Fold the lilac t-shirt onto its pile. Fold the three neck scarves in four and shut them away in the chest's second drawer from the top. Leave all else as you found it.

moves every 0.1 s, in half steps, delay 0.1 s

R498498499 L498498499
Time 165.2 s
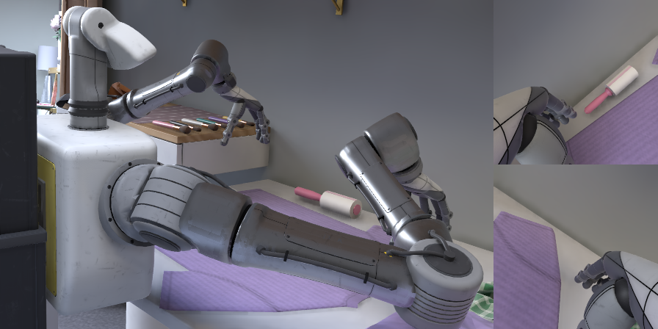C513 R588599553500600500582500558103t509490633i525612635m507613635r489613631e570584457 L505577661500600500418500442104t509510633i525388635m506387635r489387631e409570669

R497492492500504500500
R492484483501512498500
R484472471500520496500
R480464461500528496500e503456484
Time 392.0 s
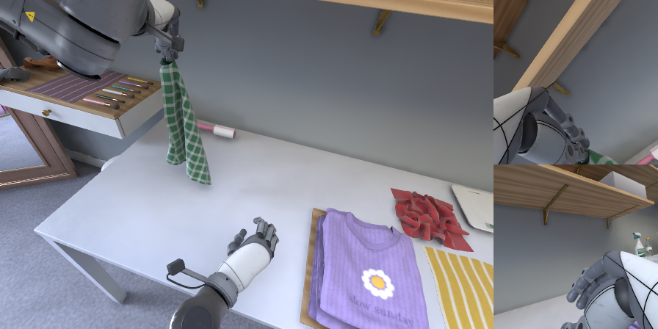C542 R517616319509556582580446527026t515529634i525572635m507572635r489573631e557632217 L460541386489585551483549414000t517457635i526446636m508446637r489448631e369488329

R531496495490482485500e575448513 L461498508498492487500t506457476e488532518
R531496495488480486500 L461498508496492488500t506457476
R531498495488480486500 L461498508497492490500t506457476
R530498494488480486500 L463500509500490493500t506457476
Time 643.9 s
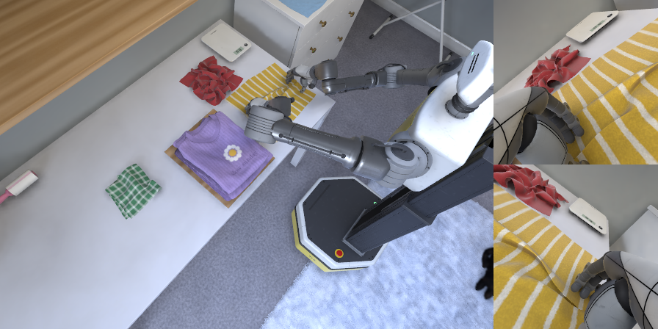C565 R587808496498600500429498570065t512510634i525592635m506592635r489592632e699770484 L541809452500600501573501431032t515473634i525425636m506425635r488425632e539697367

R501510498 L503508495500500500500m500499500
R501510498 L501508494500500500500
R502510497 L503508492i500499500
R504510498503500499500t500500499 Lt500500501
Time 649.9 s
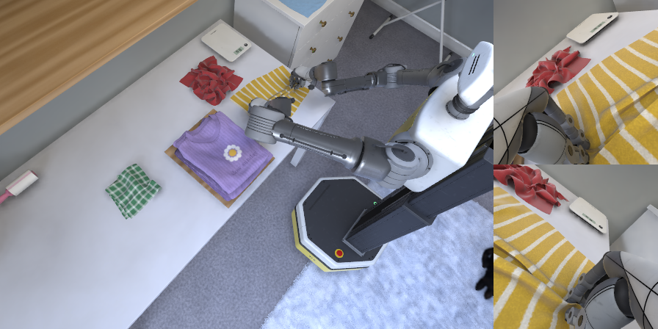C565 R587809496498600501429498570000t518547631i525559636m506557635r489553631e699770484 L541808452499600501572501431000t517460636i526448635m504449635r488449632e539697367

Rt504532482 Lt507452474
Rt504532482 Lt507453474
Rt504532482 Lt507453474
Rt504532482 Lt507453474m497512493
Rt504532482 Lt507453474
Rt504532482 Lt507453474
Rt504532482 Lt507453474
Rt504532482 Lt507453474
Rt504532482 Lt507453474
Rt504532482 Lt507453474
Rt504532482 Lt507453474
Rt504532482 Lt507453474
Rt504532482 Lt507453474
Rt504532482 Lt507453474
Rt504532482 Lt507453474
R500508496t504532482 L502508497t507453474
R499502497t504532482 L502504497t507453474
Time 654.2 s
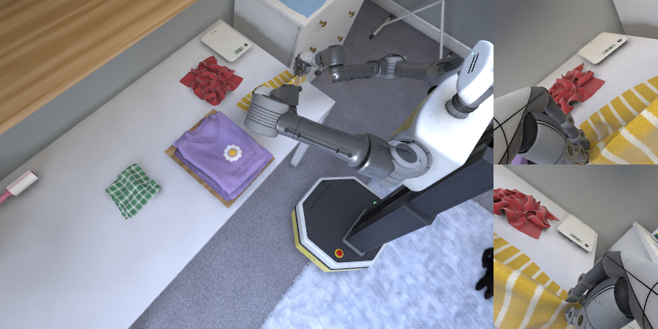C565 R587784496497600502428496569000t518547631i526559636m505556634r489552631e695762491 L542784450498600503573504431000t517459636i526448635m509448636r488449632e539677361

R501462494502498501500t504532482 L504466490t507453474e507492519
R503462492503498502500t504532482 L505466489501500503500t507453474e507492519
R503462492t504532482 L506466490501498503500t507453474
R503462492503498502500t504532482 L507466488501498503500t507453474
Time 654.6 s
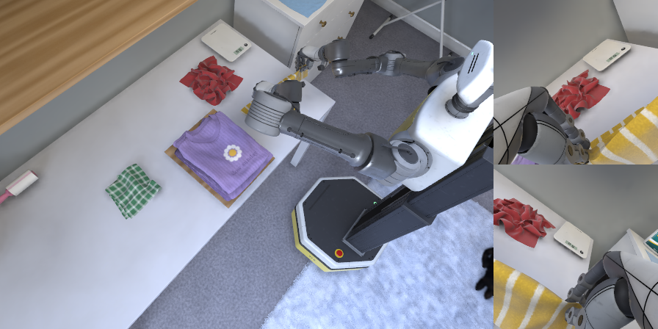C565 R587775496495600503428494569000t518547631i526559636m505556634r489552631e693759493 L542775449496600505572506431000t517459636i526448635m509448636r488449632e539670358

R503462492t504532482 L507466488501498503500t507453474
R504464490503498499500t504532482 L507466488t507453474
R504462490503498502500t504532482 L506466490501500503500t507453474
R504466493t504532482 L506470490501500503500t507453474e508494521
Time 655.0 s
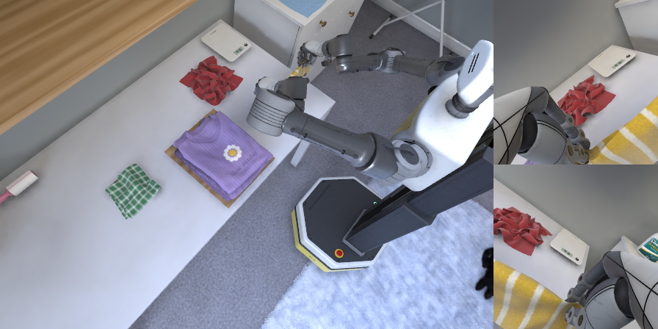C565 R587767495494600505427492568000t518547631i526559636m505556634r489552631e690757495 L543766448494600506573508433000t517459636i526448635m509448636r488449632e540664355

R504474493502500501500t504532482 L506478490501498503500t507453474
R503484495t504532482 L504488493t507453474
Rt504532482 Lt507453474
Rt504532482 Lt507453474
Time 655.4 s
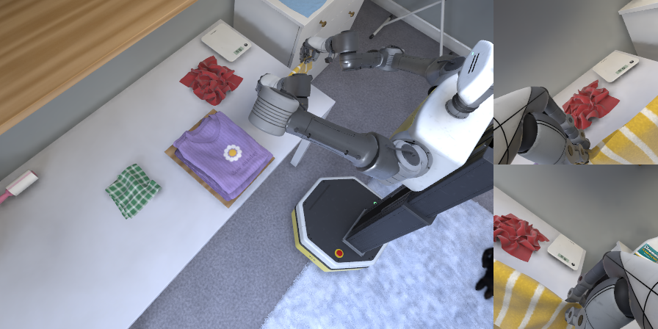C565 R588761495492599506427490568000t518547631i526559636m505556634r489552631e689755496 L544760447493599508574511433000t517459636i526448635m509448636r488449632e541660353

R500502496t504532482 L503504495t507453474
Rt504532482 L503504495t507453474
Rt504532482 Lt507453474
Rt504532482 Lt507453474
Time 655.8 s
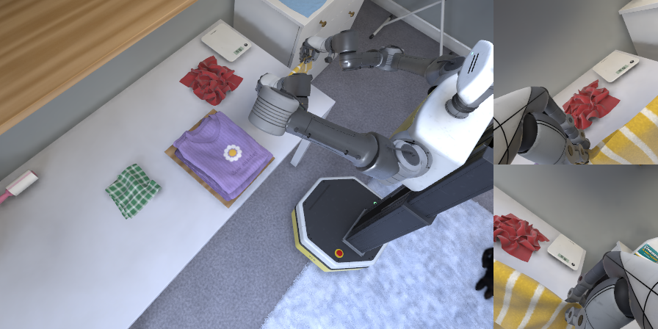C565 R587761495492599506427490568000t518547631i526559636m505556634r489552631e688755496 L544760447493599508574511433000t517459636i526448635m509448636r488449632e541660353

Rt504532482 Lt507453474
Rt504532482 Lt507453474
Rt504532482 Lt507453474
Rt504532482 Lt507453474
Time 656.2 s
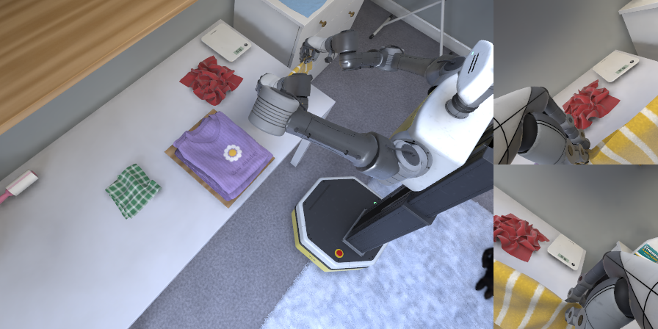C565 R587761494492599506427490568000t518547631i526559636m505556634r489552631e688755496 L544760447493599508574511433000t517459636i526448635m509448636r488449632e541660353

Rt504532482 Lt507453474
Rt504532482 Lt507453474
Rt504532482 Lt507453474
Rt504532482 Lt507453474
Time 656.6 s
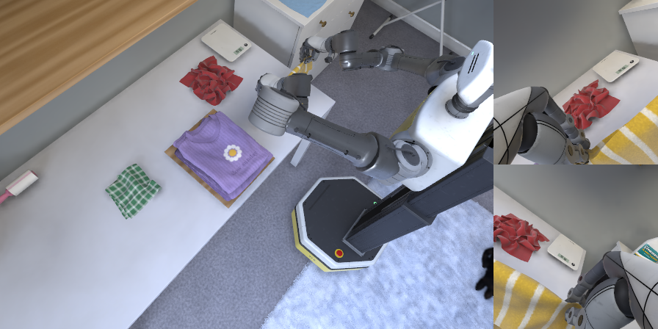C565 R587761494492599506427490568000t518547631i526559636m505556634r489552631e688755496 L544760447493599508574511433000t517459636i526448635m509448636r488449632e541660353

Rt504532482 Lt507453474
Rt504532482 Lt507453474
Rt504532482 Lt507453474
Rt504532482 Lt507453474
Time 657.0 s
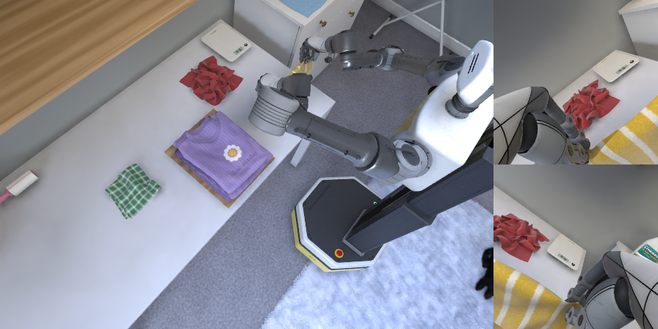C565 R587761494492599506427490568000t518547631i526559636m505556634r489552631e688755496 L544760447493599508574511433000t517459636i526448635m509448636r488449632e541660353

R496498500t504532482 L498502499t507453474
R489496507t504532482 L492500505t507453474
R480496513t504532482 L484498514t507453474
R474494519t504532482 L480498521t507453474
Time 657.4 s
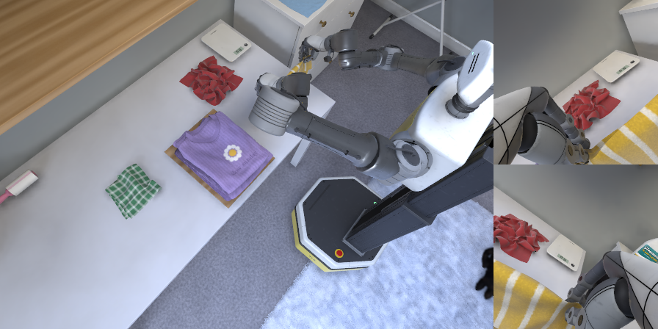C565 R586760496492599506427490568000t518547631i526559636m505556634r489552631e687754496 L543760447493599508574510433000t517459636i526448635m509448636r488449632e541660353

R471492524t504532482 L479498522t507453474
R469490523t504532482 L477496521t507453474e507516549
R470496521t504532482 L477496521t507453474
R471502524t504532482e460476503 L477498521t507453474
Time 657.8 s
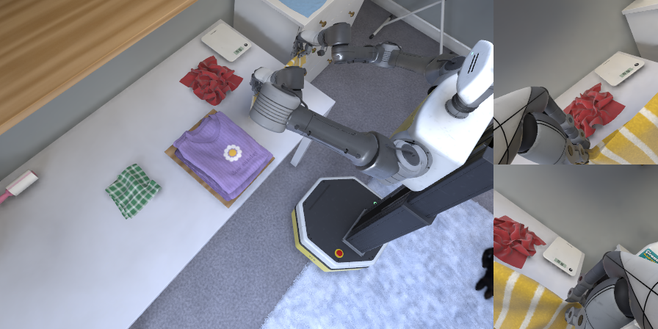C565 R579759501493600506427490568000t518547631i526559636m505556634r489552631e683751497 L537759453493599507574510433000t517459636i526448635m509448636r488449632e542659355

R471506524t504532482 L477506518499500502500t507453474
R472506525t504532482 L477510518t507453474
R474510524t504532482 L477512518t507453474
R476512520t504532482 L477510518t507453474
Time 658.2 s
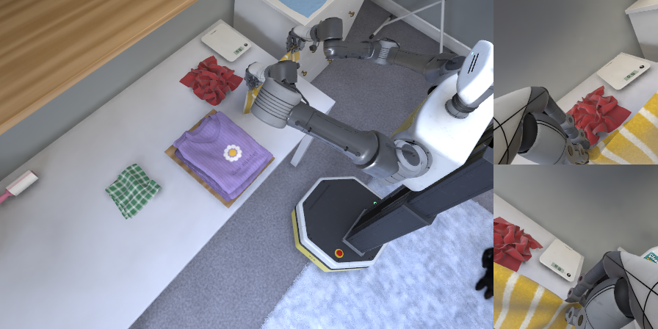C565 R573760507493600506427490568000t518547631i526559636m505556634r489552631e680748498 L531759458492599507573510433000t517459636i526448635m509448636r488449632e543659358

R489522507t504532482 L479512515t507453474
R504532493t504532482 L486518510t507453474
R511540486500500500500t504532482 L498526499498500499500t507453474e506542555
R512542484498500499500t504532482 L509532489t507453474e503546549
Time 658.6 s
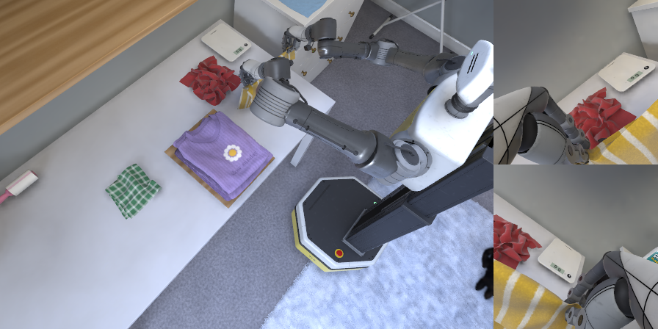C565 R570765510492600506427490568000t518547631i526559636m505556634r489552631e680750496 L526762463493599507573510433000t517459636i526448635m509448636r488449632e543662362

R516538482t504532482 L514534485498500499500t507453474
R519534477t504532482 L517536480t507453474
R520530475499498497500t504532482 L521530478t507453474
R523530474t504532482 L525522475497498498500t507453474
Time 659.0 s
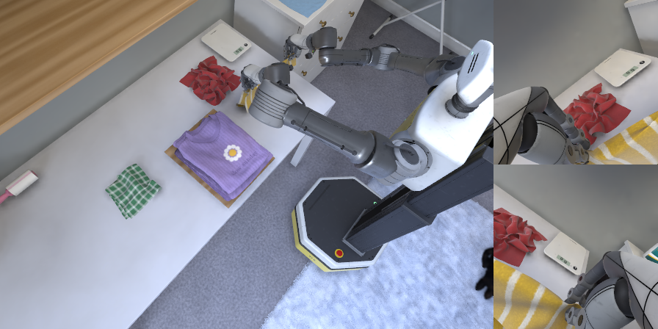C565 R573772507493600505427491568000t518547631i526559636m505556634r489552631e683754495 L529767461494600507573509433000t517459636i526448635m509448636r488449632e541666362

R525528475499500497500t504532482 L527520472t507453474
R526530474t504532482 L529520473497500498500t507453474
R525526471498500499500t504532482e490504494 L529516473t507453474e503526533
R528520470t504532482 L530510471t507453474
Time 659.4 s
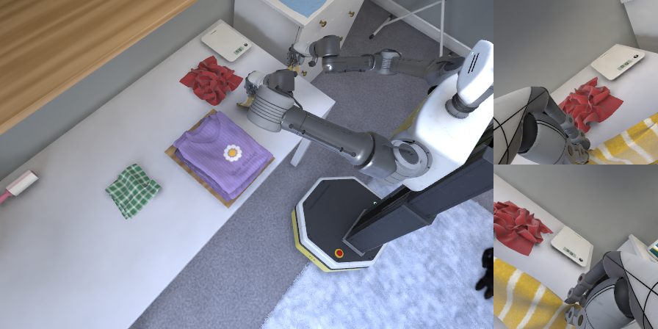C565 R578779502494600505427492568000t518547631i526559636m505556634r489552631e688758492 L534771456495600506574508433000t517459636i526448635m509448636r488449632e540668360

R530518471499500497500t504532482 L531508470496500500500t507453474
R529518469498500496500t504532482 L530508471t507453474
R523514474t504532482 L525508475497500498500t507453474
R517512480t504532482 L519508481t507453474
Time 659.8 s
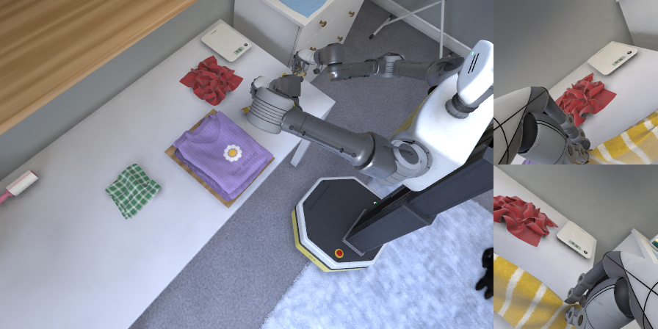C565 R584782496495600503427494568000t518547631i526559636m505556634r489552631e693762491 L540772451495600505574507433000t517459636i526448635m509448636r488449632e540668359

R510508487t504532482 L513506487t507453474
Rt504532482 Lt507453474
Rt504532482 Lt507453474
Rt504532482 Lt507453474
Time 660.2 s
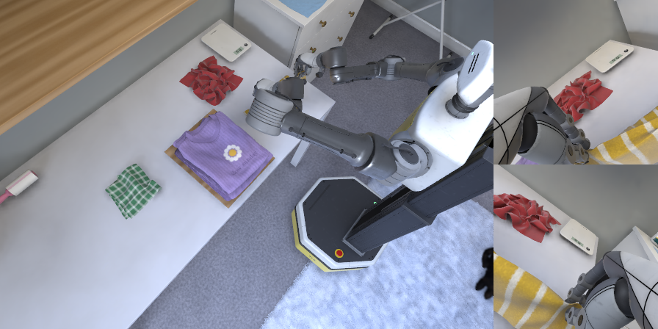C565 R586784494495600503427494568000t518547631i526559636m505556634r489552631e694763490 L542772449496600504574506433000t517459636i526448635m509448636r488449632e540668358

Rt504532482 Lt507453474
Rt504532482 Lt507453474
Rt504532482 Lt507453474
Rt504532482 Lt507453474
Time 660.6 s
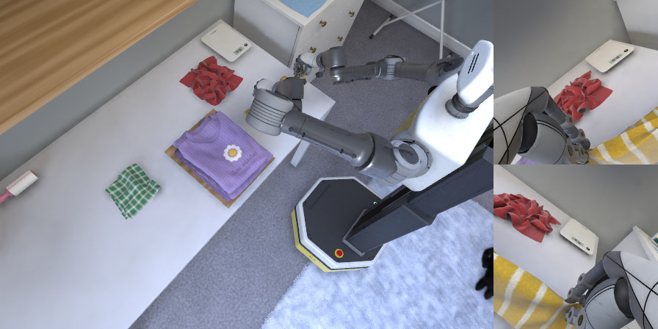C565 R586784494495600503427495568000t518547631i526559636m505556634r489552631e694763490 L542772449497600504574505433000t517459636i526448635m509448636r488449632e540668358

R502502497t504532482 Lt507453474
Rt504532482 Lt507453474
Rt504532482 Lt507453474
Rt504532482 Lt507453474
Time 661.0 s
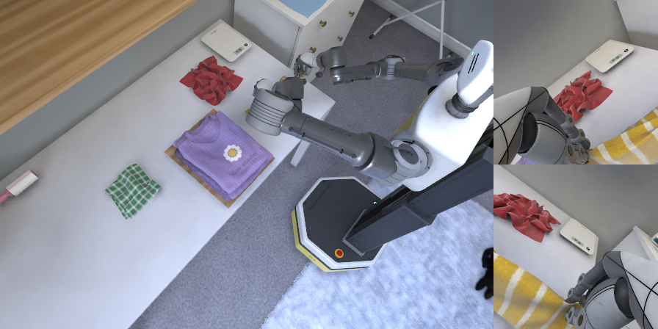C565 R586784494495600503427495568000t518547631i526559636m505556634r489552631e694763490 L542772449497600504574505433000t517459636i526448635m509448636r488449632e540668358

Rt504532482 Lt507453474
Rt504532482 L501506498t507453474
R499506497t504532482 L499508502t507453474
R497510501t504532482 L495512504499500502500t507453474
R496514502502498501500t504532482 L492514505501500503500t507453474
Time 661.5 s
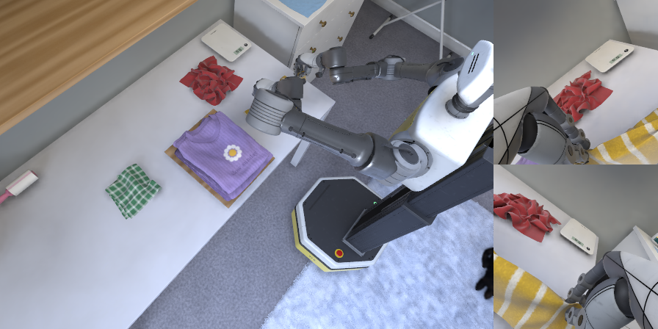C565 R586784494495600503427495568000t518547631i526559636m505556634r489552631e694763490 L542773450496600504574505433000t517459636i526448635m509448636r488449632e540669358

R496514502503498502500t504532482 L491516506t507453474e505532541
R497516501t504532482 L490516508t507453474
R496516500502500501500t504532482 L490518508501500503500t507453474
R496516500t504532482 L492522505t507453474
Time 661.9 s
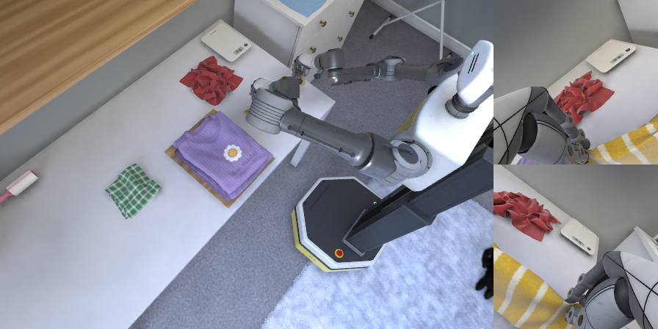C565 R585788495494600504427493567000t518547631i526559636m505556634r489552631e695764489 L539776453495600505574507433000t517459636i526448635m509448636r488449632e540671360

R498516499502500501500t504532482 L493524503t507453474
R498516499t504532482 L493524503501500503500t507453474
R498514499502500501500t504532482 L495520504t507453474
R498512499502500501500t504532482 L497516501t507453474
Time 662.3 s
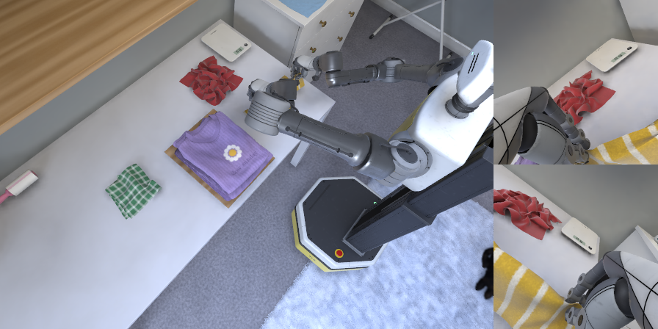C565 R584791496494600505427492568000t518547631i526559636m505556634r489552631e695765488 L537780454494600506574508433000t517459636i526448635m509448636r488449632e539675361

R501510498t504532482 L498512499t507453474
Rt504532482 Lt507453474
Rt504532482 Lt507453474
Rt504532482 Lt507453474
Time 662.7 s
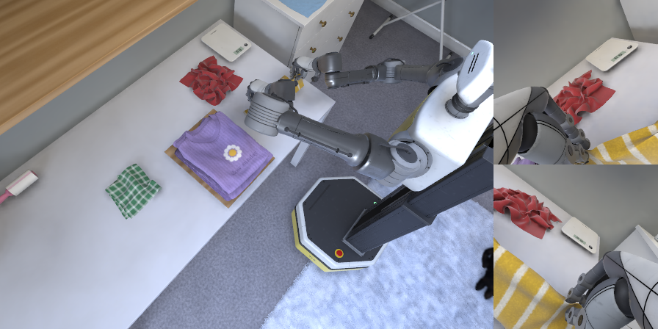C565 R584792496493600505427491568000t518547631i526559636m505556634r489552631e696766487 L536781455494600506573509433000t517459636i526448635m509448636r488449632e539677362

Rt504532482 L503504495t507453474
Rt504532482 L503504495500500500500t507453474
R499504497t504532482 L503508495t507453474
R499506497t504532482 L502514497t507453474
R498510499t504532482 L499522497t507453474
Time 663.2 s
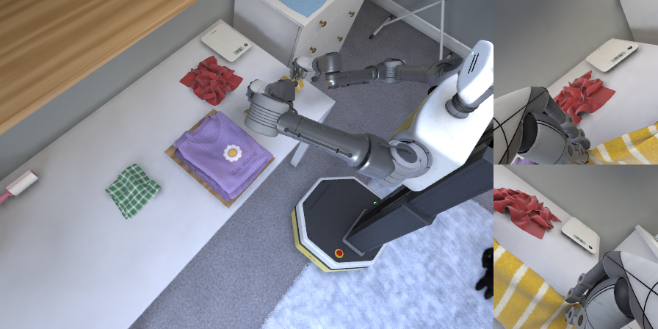C565 R584792496493600505427491568000t518547631i526559636m505556634r489552631e696766487 L536781455494600507573509433000t517459636i526448635m509448636r488449632e539677362

R500514500498500499500t504532482 L499528497498500499500t507453474e510536544
R500516500t504532482 L499528497497500498500t507453474e510536541
R499516502499500497500t504532482 L498528499t507453474e510542541
R497516501t504532482 L499530497t507453474e510546541
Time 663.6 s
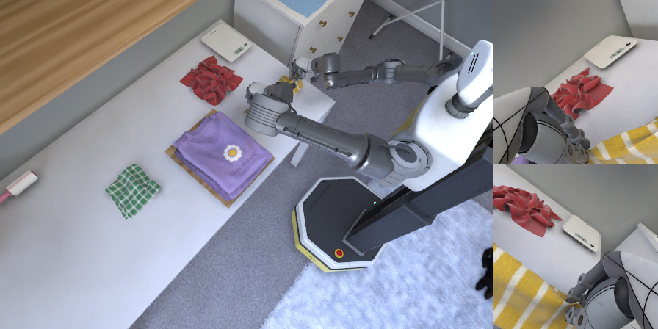C565 R583794497494600504427492568000t518547631i526559636m505556634r489552631e696766487 L535786456495600506574508433000t517459636i526448635m509448636r488449632e539680363

R497516501t504532482 L500530496497500501500t507453474e509546539
R500518500498498499500t504532482 L500530493t507453474
R500516500t504532482 L500530496498500499500t507453474
R500514500t504532482 L502528497t507453474
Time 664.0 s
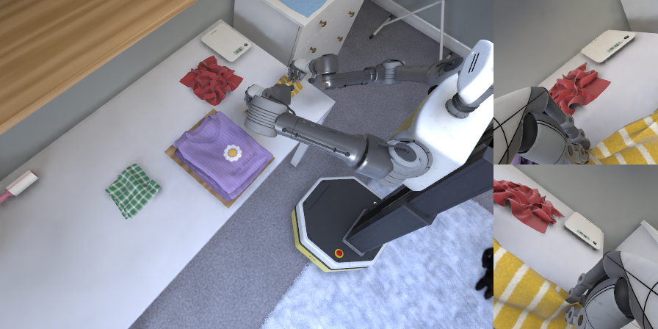C565 R582798497495600504427494568000t518547631i526559636m505556634r489552631e695766486 L535791456495600505574507433000t517459636i526448635m509448636r488449632e539684365

R501510498501500498500t504532482 L500520496498500499500t507453474
R499506497t504532482 L503512495t507453474
R499504497500500500500t504532482 L504508493t507453474
R502502497t504532482 Lt507453474
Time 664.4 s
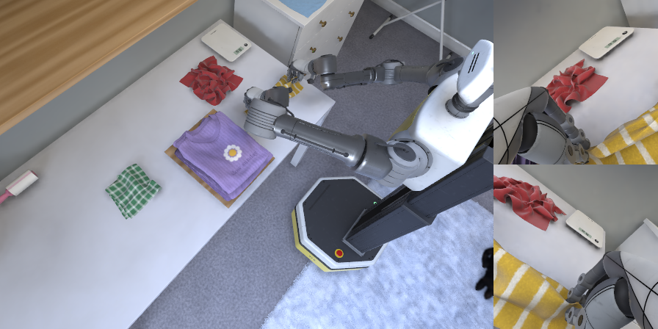C565 R582800498496600503426494568000t518547631i526559636m505556634r489552631e695766486 L534795456496600504574506432000t517459636i526448635m509448636r488449632e539687365

Rt504532482 Lt507453474
Rt504532482 Lt507453474
Rt504532482 Lt507453474
Rt504532482 Lt507453474
R503504495t504532482 L504508493t507453474
R503506495499500497500t504532482 L506512490497500501500t507453474
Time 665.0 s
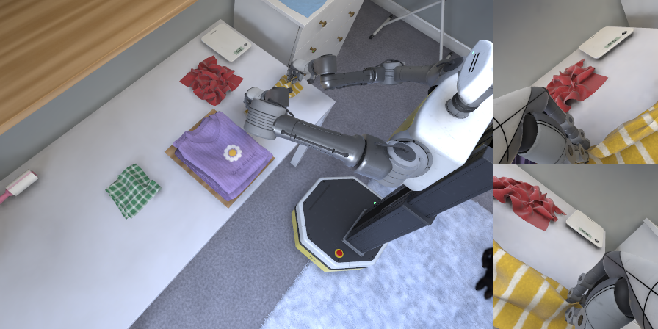C565 R582800498495600503427494568000t518547631i526559636m505556634r489552631e695766486 L535795456496600504574506432000t517459636i526448635m509448636r488449632e539688365

R504508493t504532482 L510518487t507453474
R504510493t504532482 L511520486497500498500t507453474
R506512494498500499500t504532482 L511520486t507453474
R506512494t504532482 L511520486t507453474
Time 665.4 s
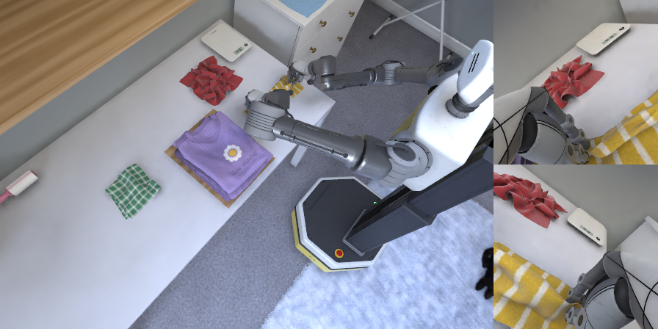C565 R583802497497600502427496568000t518547631i526559636m505556634r489552631e696767485 L536799454498600503574504432000t517459636i526448635m509448636r488449632e539690365

R507510493499498497500t504532482 L511522486497500498500t507453474e511532535
R507510493499498497500t504532482 L510522487t507453474e513528539
R503508495498500499500t504532482 L508518491t507453474e512530533
R503508495498500499500t504532482 L508514491t507453474e511530531
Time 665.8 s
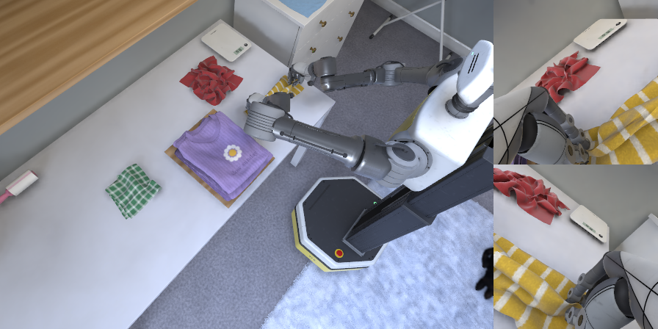C565 R584803497498600501426497568000t518547631i526559636m505556634r489552631e696768485 L538802453499600502574503432000t517459636i526448635m509448636r488449632e539691365

Rt504532482 L505510492497500501500t507453474e511528531
Rt504532482 Lt507453474
Rt504532482 Lt507453474
Rt504532482 Lt507453474
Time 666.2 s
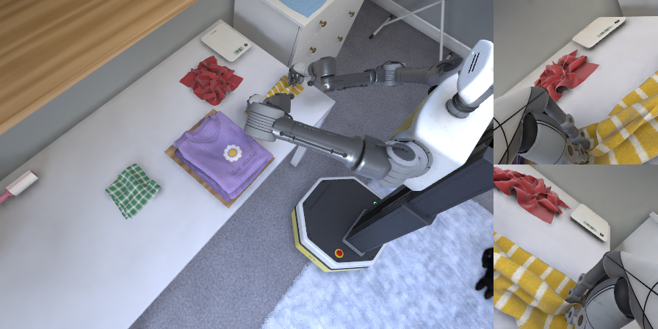C565 R584804496498600501426498568000t518547631i526559636m505556634r489552631e696767485 L538803452499600502574502432000t517459636i526448635m509448636r488449632e539692366

Rt504531483i494476488 Lt506455475i492522488m497512492
Rt501517492i497487494m501498498r500508501 Lt503470486i496510495m498503496r500492501
Rt497493501i498506499m502513501r500519501 Lt499499496i500488501m499489498r500482501
Rt496477503i500518500m501517500r500522501 Lt497519499i499478500m501476500r500474500
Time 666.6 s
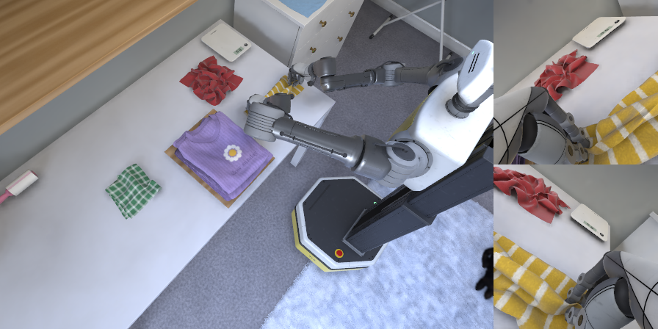C565 R584804496498600501426498568000t518547631i526560636m506558635r489557632e696768485 L538803452499600502574502432000t517457635i526445636m506445635r488444632e539692366

Rt495473503i499520500m501517500r500520500 Lt496523500i499478500m500479500r500480500
Rt497481501m500512500r500510499 Li499483499m500484501r500490499
Rt499493500i499505500r500505499 Lt499507500i499493499m500494500r500497499
Rt500499500 Lt500501500i500498500
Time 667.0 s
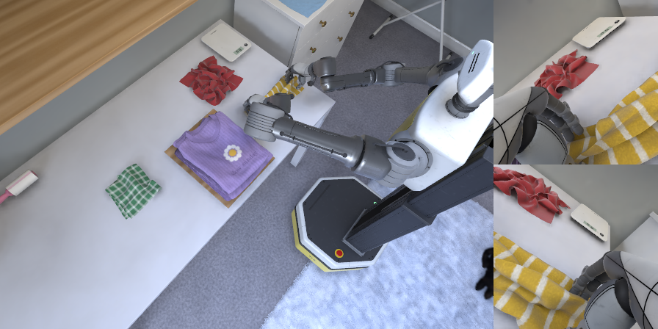C565 R584804496498600501426498568040t514522634i525580636m507578635r489579632e696768485 L538803452499600502574502432041t514478634i525421635m507422635r488421632e539692366

Ri500499500
Rt500501500 Li500501500
hold
R502500497
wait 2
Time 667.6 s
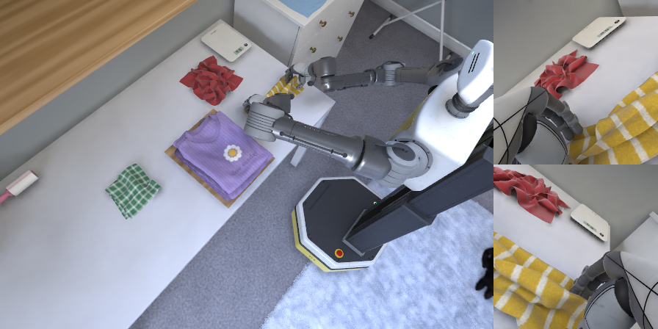C565 R584804496498600501426498568041t514522634i525579636m506579635r489580631e696768485 L538803452499600502574502432041t514478634i525421635m507421635r488421631e539692366

L503502495
hold
R502500497
hold
L503504492
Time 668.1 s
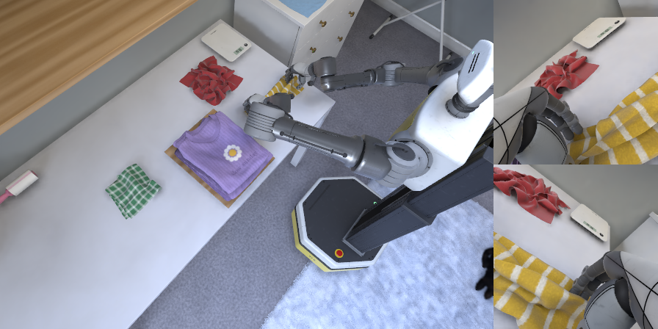C565 R584803496498600501426498568041t514522634i525579636m506579635r489580631e696767485 L538802452499600502574502432041t514478634i525421635m507421635r488421631e539692366

hold
R502500497 L503502495
hold
hold
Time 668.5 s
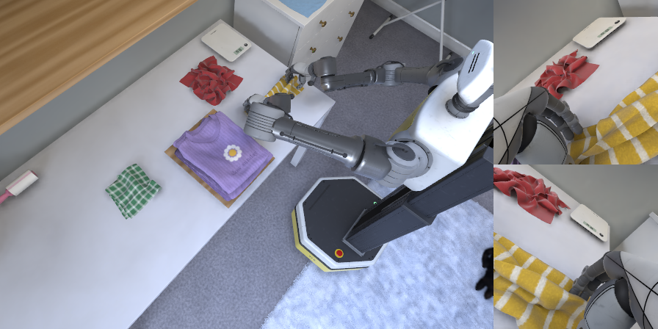C565 R584803496498600501426498568041t514522634i525579636m506579635r489580631e696767485 L538802452499600502574502432041t514478634i525421635m507420635r488421631e539692365

hold
R499492497 L501496494
R501480498e457480516 L501484494
R502466497 L503470495
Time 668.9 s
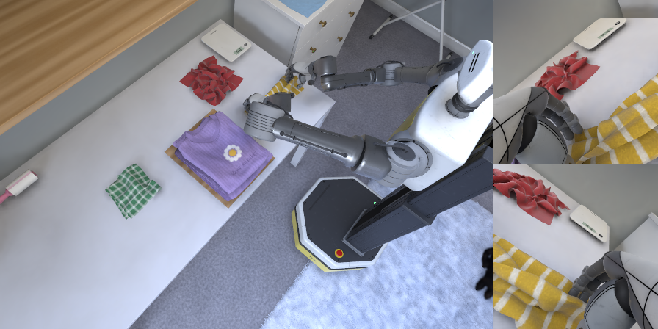C565 R584802496498600501426498568041t514522634i525579636m506579635r489580631e696767485 L538801452499600502574502432041t514478634i525421635m507420635r488421631e539691365

R502456497 L503462495
R502454497 L504458493e510480525
R502454497 L503458492e510478525
R500454496 L501460494e510484525
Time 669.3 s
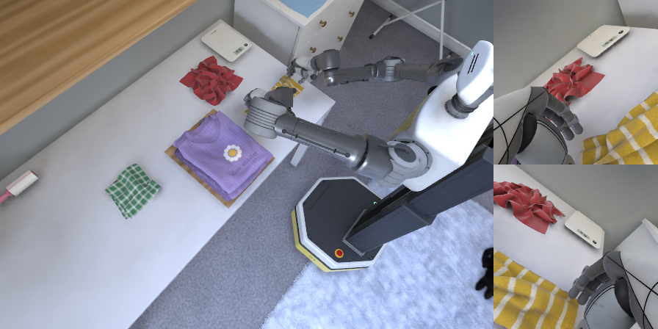C565 R584792497498600501426498568041t514522634i525579636m506579635r489580631e695764489 L539791452499600502574503432041t514478634i525421635m507420635r488420631e539684364

R500456496 L503462495e513482529
R502464497 L502468497e511490528
R501474498 L502478497
R502488497 L503492495
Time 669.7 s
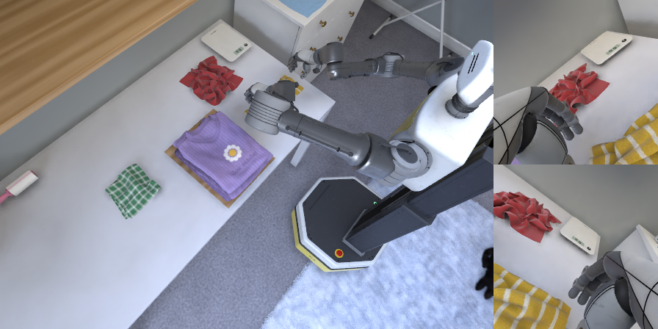C565 R584783497498600501426498568041t514522634i525579636m506579635r489580631e692761491 L538782452499600502574503432041t514478634i525421635m507420635r488420631e539675362

hold
hold
hold
R504506493499500497500t499496500i500504500m500504500r500504500 L501510494497502498500t499503500i500496500m500496500r500496500
R511512490498500496500t499493500i500507500m500507500r500507500 L500514493493504496500t499507500i500492500m500493500r500492500
